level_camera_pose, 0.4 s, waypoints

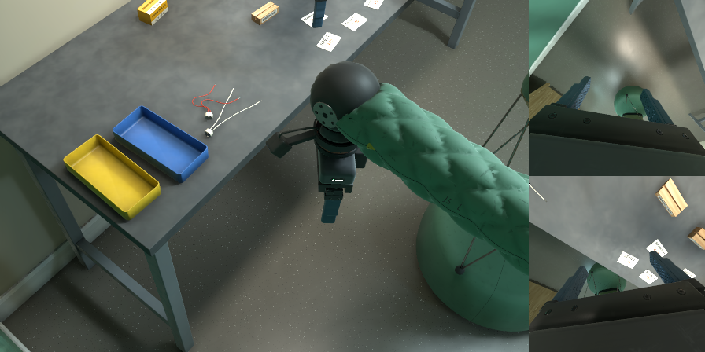R 120 775 1010, 0 100 0, -19 0 98, 110. L 113 708 471, 1 100 0, 2 0 100, 89. Camera 913, 2 82 57, 100 -2 0
R530694502500600500481500598110 L528677368501600500502500600089

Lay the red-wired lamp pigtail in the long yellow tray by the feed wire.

R530694503500600500481500598110 L511683394500600500526500597072
